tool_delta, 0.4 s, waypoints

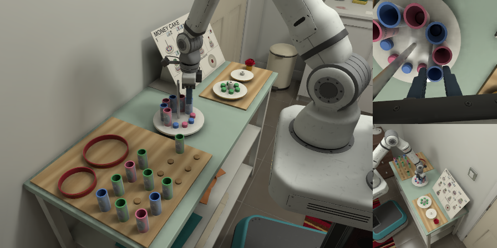R 12 604 925, 0 100 -1, 6 1 100, 26. Base. Camera 1447, 0 62 79, 100 0 0

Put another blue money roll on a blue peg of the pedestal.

R500500502500500500518 B500500500
